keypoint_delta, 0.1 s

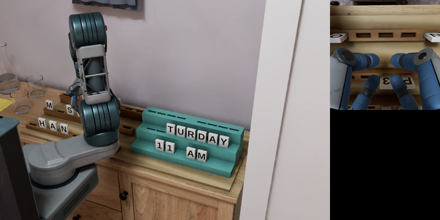R -304 775 1302, 2 100 3, -35 -2 94, 33, tips 0 -26 157, 26 0 158, 0 26 158, -26 0 158. Base. Camera 917, -1 51 86, 100 1 0

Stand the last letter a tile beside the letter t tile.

R447505514498499503501500494t500500500i500500500m500500500r500500500
